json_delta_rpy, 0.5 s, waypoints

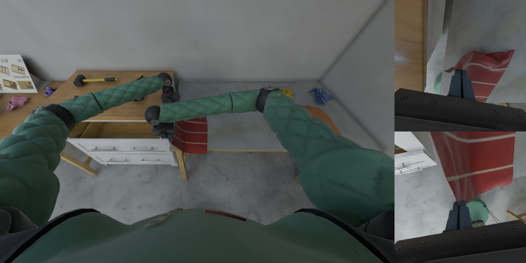R 560 155 921, 6 -17 -98, 0 -98 17, 2. L 804 153 922, -7 -18 -98, 0 -98 18, 2. Base. Head 0 53. Camera 141 4 1553, 60 0 -80, 0 -100 0

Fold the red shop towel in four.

{"right": {"position": {"x": -3.1, "y": -37.3, "z": 3.6}, "rotation": {"roll": 8.3, "pitch": 0.0, "yaw": -0.4}, "grip": 0.00}, "left": {"position": {"x": -2.8, "y": -40.3, "z": 3.4}, "rotation": {"roll": 8.4, "pitch": 0.1, "yaw": 0.0}, "grip": 0.00}, "head": {"pan": -0.1, "tilt": 0.0}}
